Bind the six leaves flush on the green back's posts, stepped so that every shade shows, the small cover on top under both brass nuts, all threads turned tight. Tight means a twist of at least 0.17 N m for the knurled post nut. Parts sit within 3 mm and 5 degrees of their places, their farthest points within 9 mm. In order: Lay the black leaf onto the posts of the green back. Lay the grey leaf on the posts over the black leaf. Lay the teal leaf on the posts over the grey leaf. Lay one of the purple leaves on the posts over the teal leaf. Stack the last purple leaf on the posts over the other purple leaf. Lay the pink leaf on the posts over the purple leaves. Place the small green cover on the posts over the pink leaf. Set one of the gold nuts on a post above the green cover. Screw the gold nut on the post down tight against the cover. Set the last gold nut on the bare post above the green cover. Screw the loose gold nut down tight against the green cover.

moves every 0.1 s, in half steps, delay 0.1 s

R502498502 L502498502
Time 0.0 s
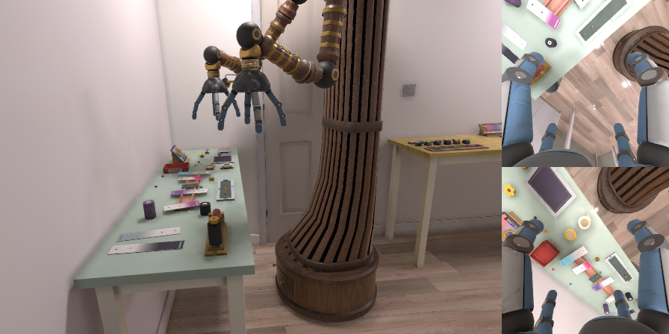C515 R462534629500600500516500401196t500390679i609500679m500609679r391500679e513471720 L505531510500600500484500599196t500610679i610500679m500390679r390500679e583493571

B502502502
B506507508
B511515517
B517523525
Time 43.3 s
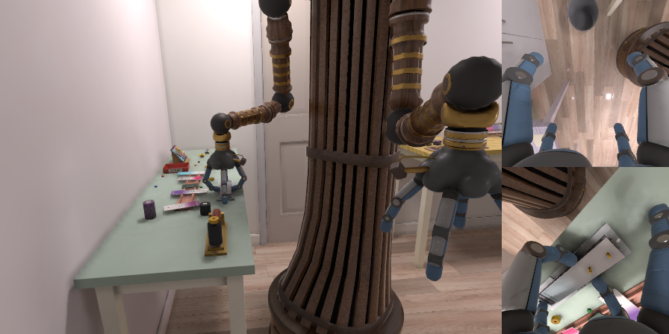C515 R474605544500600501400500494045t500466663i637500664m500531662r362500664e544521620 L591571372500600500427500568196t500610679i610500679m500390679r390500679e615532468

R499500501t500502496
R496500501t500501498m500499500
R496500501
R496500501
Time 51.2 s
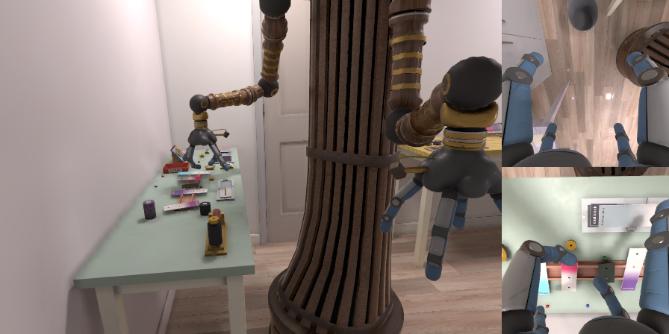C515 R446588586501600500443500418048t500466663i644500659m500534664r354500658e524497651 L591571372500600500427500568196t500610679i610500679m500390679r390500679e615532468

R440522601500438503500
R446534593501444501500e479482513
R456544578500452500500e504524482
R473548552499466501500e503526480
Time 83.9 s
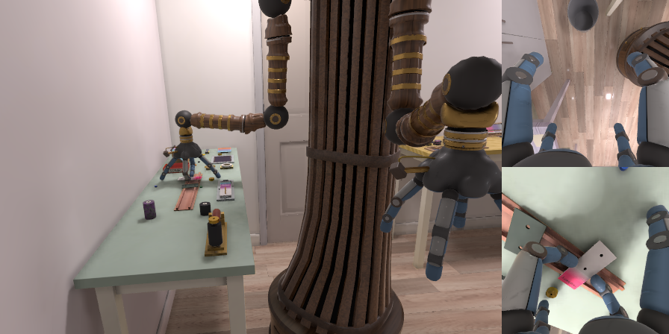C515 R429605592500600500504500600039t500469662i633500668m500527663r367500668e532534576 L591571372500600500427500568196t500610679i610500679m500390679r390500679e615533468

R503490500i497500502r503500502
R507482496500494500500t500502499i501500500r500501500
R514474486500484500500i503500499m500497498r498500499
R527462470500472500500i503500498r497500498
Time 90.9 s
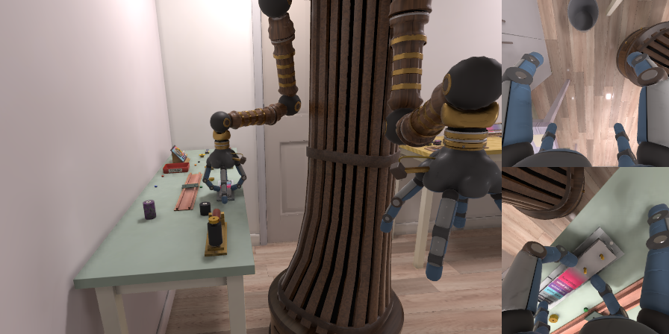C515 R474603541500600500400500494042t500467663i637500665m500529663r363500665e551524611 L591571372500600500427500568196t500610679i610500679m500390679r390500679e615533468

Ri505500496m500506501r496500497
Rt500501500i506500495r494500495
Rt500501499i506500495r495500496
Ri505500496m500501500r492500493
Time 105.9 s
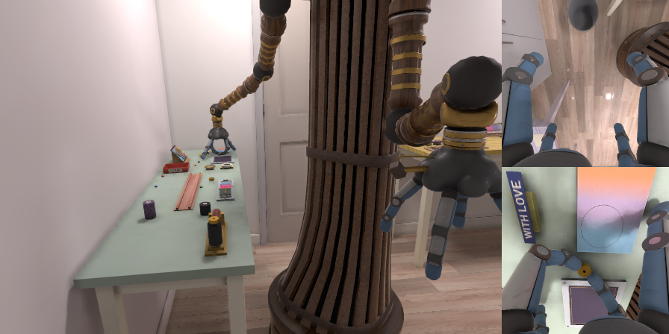C515 R454607716500600500578500437026t500476662i641500662m500521661r355500658e525482662 L591571372500600500427500568196t500610679i610500679m500390679r390500679e615532468

R501496499
hold
R501498499i504500496
R501500499t500504500m500495500
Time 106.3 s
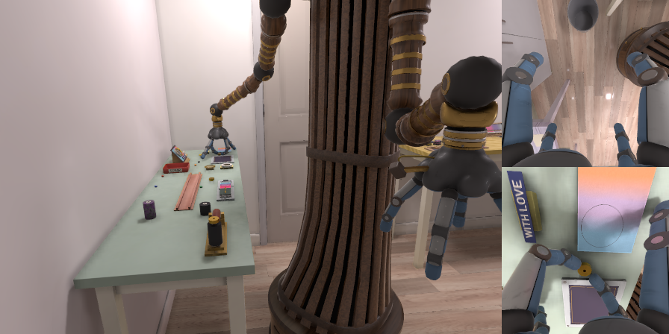C515 R454606716500600500578500437029t500476662i643500660m500524663r354500658e525482662 L591571372500600500427500568196t500610679i610500679m500390679r390500679e615532468

R499502499
R497504500t500504500m500495500
Rt500500501m500499500
Rt500501499i503500498m500497498r501500501
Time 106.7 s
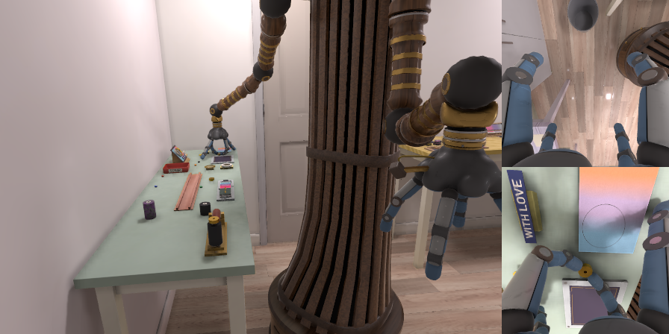C515 R453607716500600500578500437022t500479662i642500661m500521663r354500658e524483662 L591571372500600500427500568196t500610679i610500679m500390679r390500679e615532468

Ri499500501r505500504
Rt500503499i496500503m500496498r507500506
Ri494500505r507500506
R501498499t500502499i495500504r508500506
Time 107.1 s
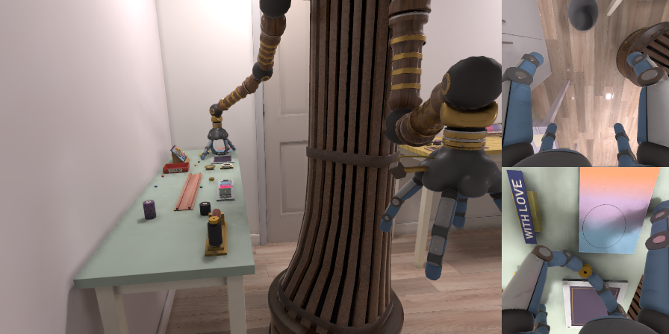C515 R453607716500600500578500437021t500479662i640500663m500520662r359500662e524483662 L591571372500600500427500568196t500610679i610500679m500390679r390500679e615532468

R501494499i495500504r506500504
R501486499i497500502m500497498r503500502
R503470494i499500501r504500502
R504452482r505500503
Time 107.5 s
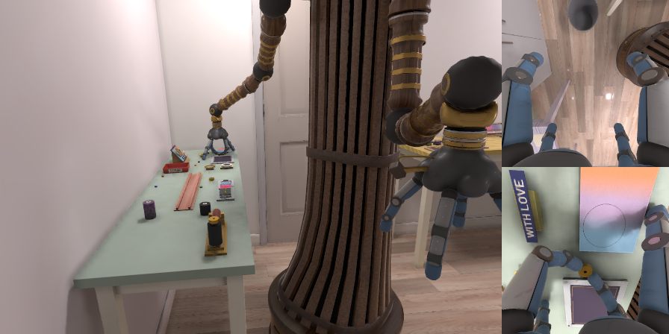C515 R453606716500600500578500437021t500479662i635500667m500520663r366500667e525482662 L591571372500600500427500568196t500610679i610500679m500390679r390500679e615533468

R506448460i499500500m500497499e555488507
R510456434i501500499r501500501e567508493
R512472410e568516486
R515488390i498500501m500497498e564528476
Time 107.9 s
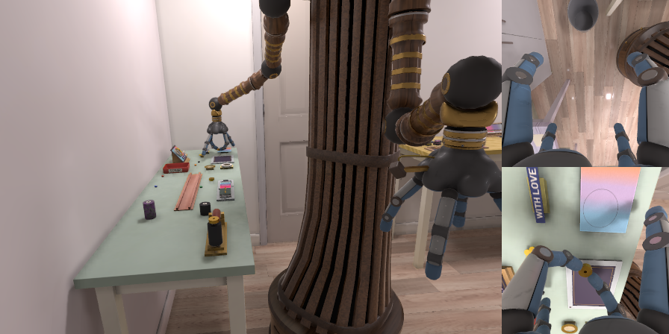C515 R454596708500600501578500437022t500479662i634500667m500520663r370500670e537480663 L591571372500600500427500568196t500610679i610500679m500390679r390500679e615532468

R515496381i497500502e560546461
R515500378e551546458
R515500378499502499500i498500501r499500499
R516500380
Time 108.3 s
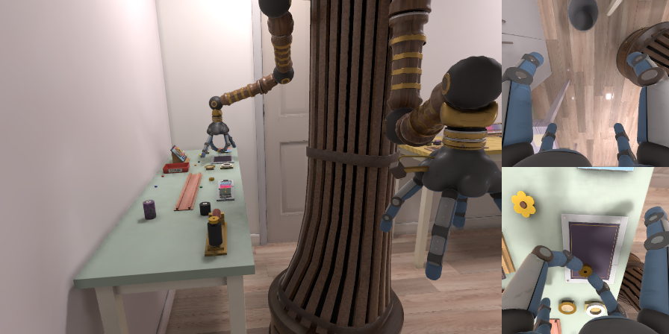C515 R458594679500600501578501437022t500479662i633500668m500520663r370500669e554490655 L591571372500600500427500568196t500610679i610500679m500390679r390500679e615532468

R516502380
R516500380
R515500378497500500500e524528468
R515500381e520530466
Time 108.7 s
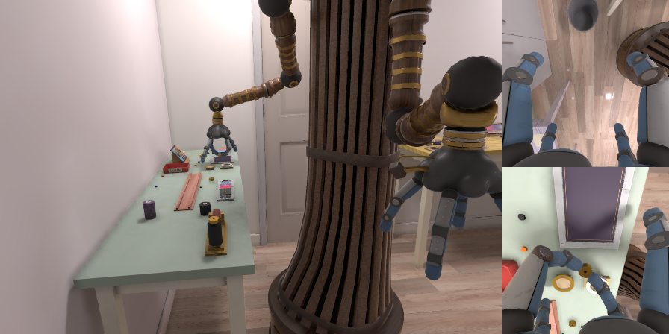C515 R461594653500600501577501436022t500479662i631500668m500520663r369500669e561495648 L591571372500600500427500568196t500610679i610500679m500390679r390500679e615532468

R515500381e514528469
R515498381
R515498381499502499500
R515500381
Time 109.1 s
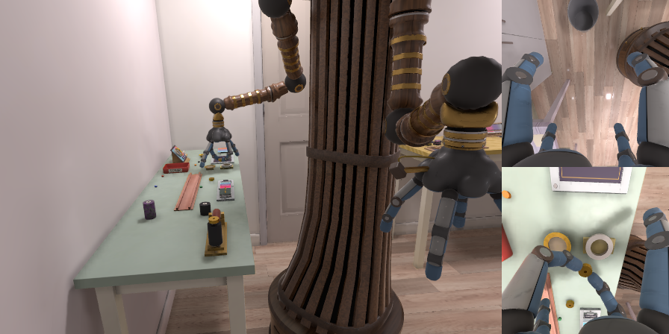C515 R464594626500600501577501436022t500479662i631500668m500520663r369500669e564501641 L591571372500600500427500568196t500610679i610500679m500390679r390500679e615532468

R516500383
R516500383
R516500383e482524479
R515500381e478526477
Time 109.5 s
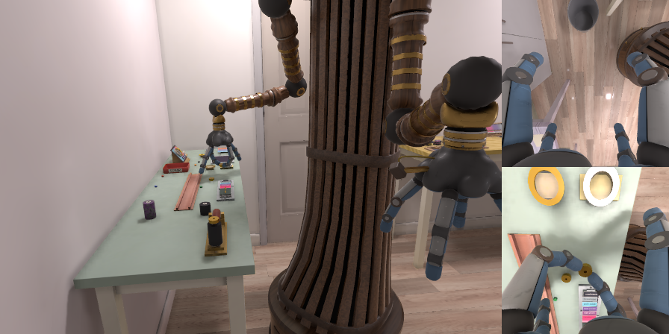C515 R467594599500600501576500435022t500479662i631500668m500520663r369500669e562506636 L591571372500600500427500568196t500610679i610500679m500390679r390500679e615532468

R515500381
R516498383
R516498383497502500500
R515500384
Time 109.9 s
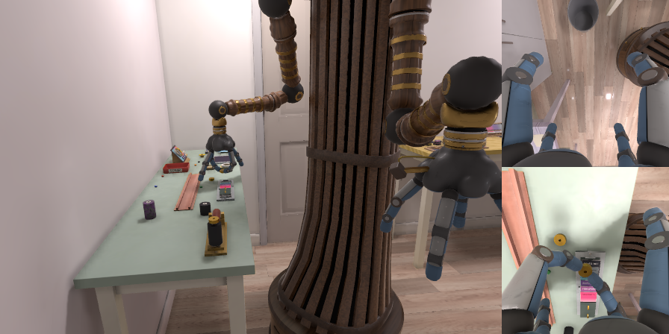C515 R470594573500600501576500435022t500479662i631500668m500520663r369500669e556514628 L591571372500600500427500568196t500610679i610500679m500390679r390500679e615532468

R515498384
R516498383
R515500387
R512502401
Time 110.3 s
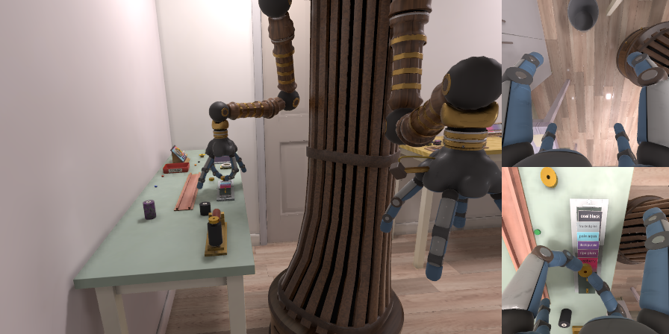C515 R473594546500600500576500435022t500479662i631500668m500520663r369500669e548522616 L591571372500600500427500568196t500610679i610500679m500390679r390500679e615532468

R510506422
R507510451
R506512475
R503510492
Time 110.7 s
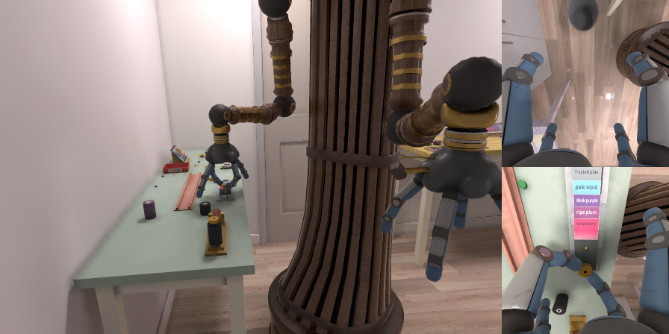C515 R475596531500600500576500435022t500479662i631500668m500520663r369500669e544526609 L591571372500600500427500568196t500610679i610500679m500390679r390500679e615532468

hold
hold
hold
R501500501
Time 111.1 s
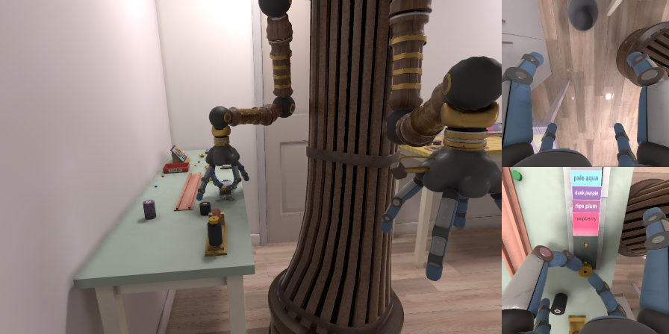C515 R475597530500600500576500435022t500479662i631500668m500520663r369500669e544526609 L591571372500600500427500568196t500610679i610500679m500390679r390500679e615532468

hold
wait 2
R501500504
hold
R500498503
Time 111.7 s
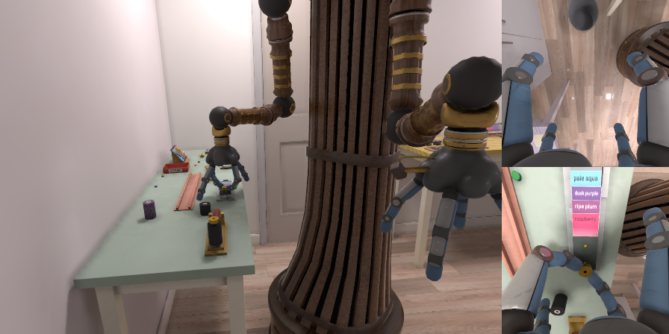C515 R475598531500600500576500435022t500479662i631500668m500520663r369500669e544525609 L591571372500600500427500568196t500610679i610500679m500390679r390500679e615532468

hold
hold
R500502500
R501504499501502501500
R503506500
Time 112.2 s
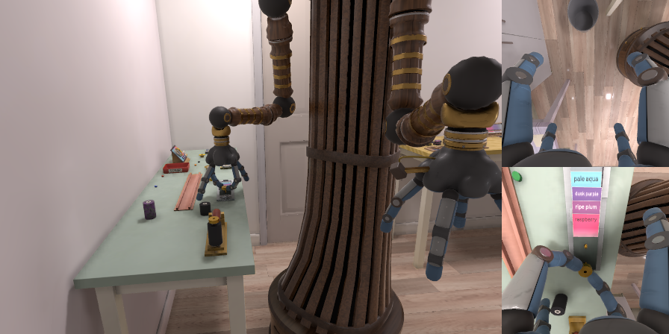C515 R475598531500600500576500435022t500479662i631500668m500520663r369500669e544526609 L591571372500600500427500568196t500610679i610500679m500390679r390500679e615532468

R501504501500500500500
R500502503
R500504503
R500506503
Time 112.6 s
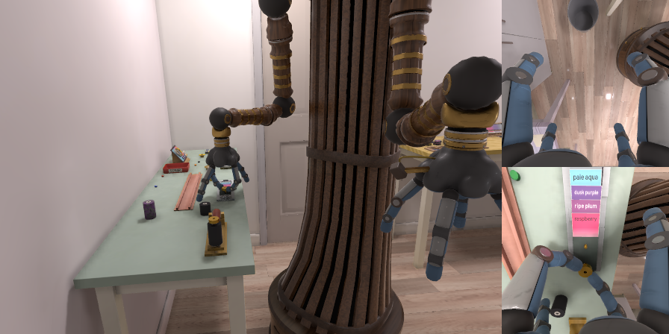C515 R475599531500600500575500434021t500479662i631500668m500520663r369500669e544526609 L591571372500600500427500568196t500610679i610500679m500390679r390500679e615532468

R501506501
R501506501
R501508504
Rt500500501m501497499
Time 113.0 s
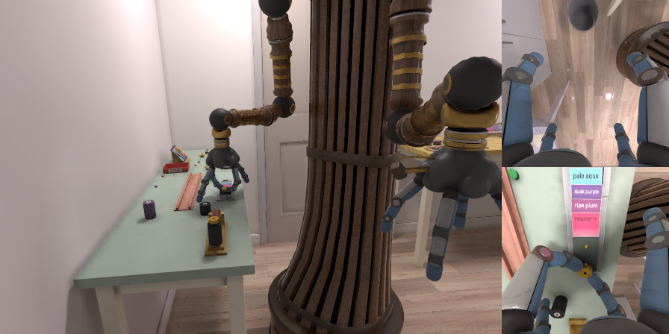C515 R475599530500600500575500434021t500480661i631500668m499520662r369500669e544526609 L591571372500600500427500568196t500610679i610500679m500390679r390500679e615532468

hold
Rt500501500
Rt500502499m500498499
hold
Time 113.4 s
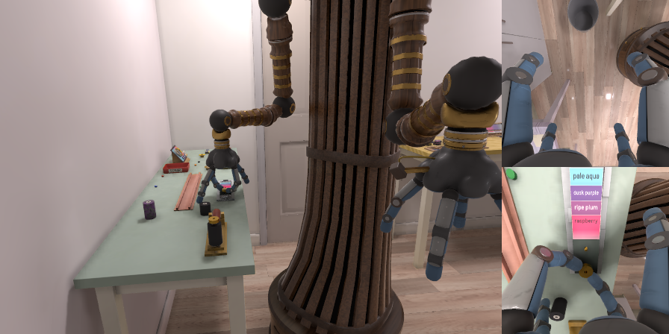C515 R475600531500600500575500434021t500479663i631500668m500519662r369500669e544526609 L591571372500600500427500568196t500610679i610500679m500390679r390500679e615532468

R501496501t500501500m500499500
R501492501t500499500m500501500
R501490501500494500500t500498500
R500490503500490500500
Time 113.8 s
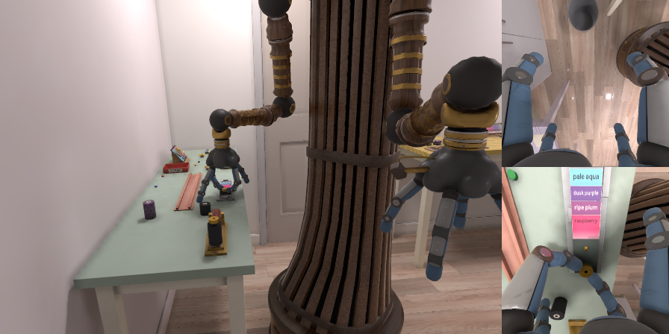C515 R475599531500600500576500435022t500479663i631500668m500520663r369500669e544525609 L591571372500600500427500568196t500610679i610500679m500390679r390500679e615532468

R500494503500490500500
R500500503500490500500i506500496m500501500r494500496
Ri510500493m500502500r490500493
R501500501500498500500i511500492r489500492
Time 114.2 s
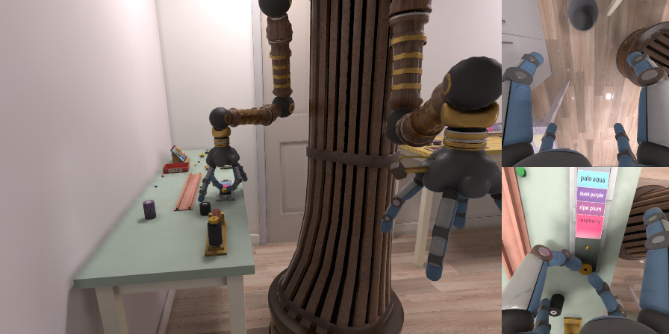C515 R475599531500600500581500441024t500478663i634500667m500521663r366500667e543525610 L591571372500600500427500568196t500610679i610500679m500390679r390500679e615532468

Ri508500493r492500493
Ri505500496r495500496
R501500501500504500500t500503500i504500497m500498500r496500497
R501500501500526500500t500505500m500495500
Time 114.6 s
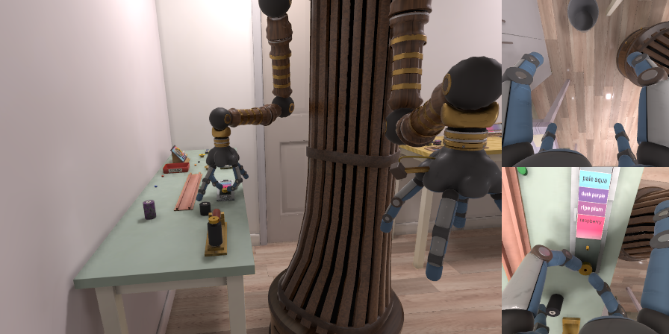C515 R475599531500600500581500441025t500478663i644500659m500522663r356500659e543525610 L591571372500600500427500568196t500610679i610500679m500390679r390500679e615532468

R500500503500554500500
R500498503500576500500t500504500m500495500
R501498501500588500500t500501499i499500500m500497498r501500500
R501500501500594500500t500502498i496500503m499496497r504500503
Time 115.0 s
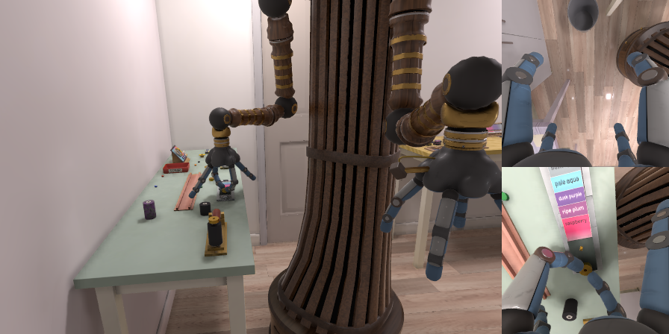C515 R475598531500600500546500411018t500482663i645500659m500519664r355500659e549527604 L591571372500600500427500568196t500610679i610500679m500390679r390500679e615532468

R501502501500596500500t500504498i495500504m499494496r505500504
R501500501500596500500i497500503m499495497r503500503
R500500500500596500500i499500501r501500501
R500500500500596500500
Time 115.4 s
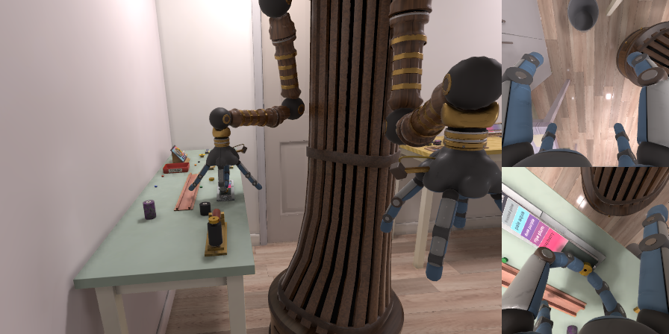C515 R475599531500600500473500404017t500482663i636500666m500519663r364500666e555528597 L591571372500600500427500568196t500610679i610500679m500390679r390500679e615532468

R499500501500594500500
R499500501499594501500i499500501r501500501
R500500503499594501500
R500502503500588500500
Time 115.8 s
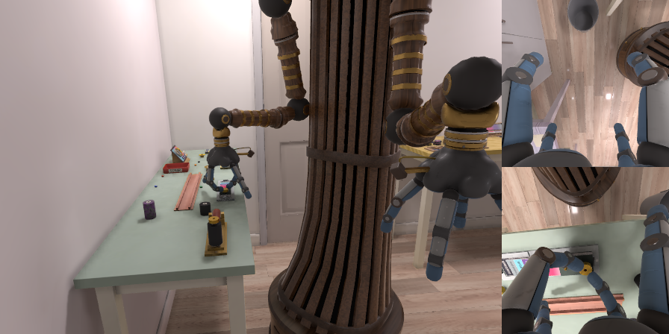C515 R475598531500600500415500447017t500482663i636500666m500519664r364500666e561528591 L591571372500600500427500568196t500610679i610500679m500390679r390500679e615532468

R499502501500582500500e509502480
R500500503500576500500e501500496
R500500503500566500500e500500500
R500502503500546500500
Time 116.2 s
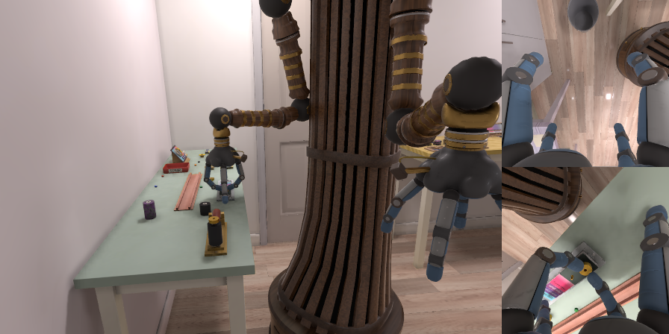C515 R475598531500600500400500506017t500482663i635500667m500519664r365500667e562528588 L591571372500600500427500568196t500610679i610500679m500390679r390500679e615532468

hold
R500500503499502501500
hold
Rt500503498
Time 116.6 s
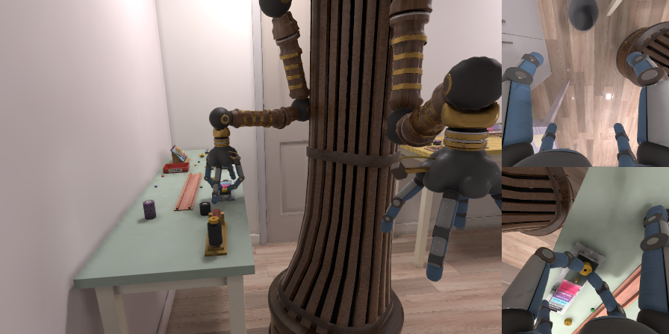C515 R475598531500600500402500521017t500482663i635500667m500519664r365500667e563528588 L591572372500600500427500568196t500610679i610500679m500390679r390500679e615532468

R500500503500482500500t500501499m500497498
R500500503500456500500t500499500m500501500
R500498503500432500500
R500498503500414500500t500498500m501503500
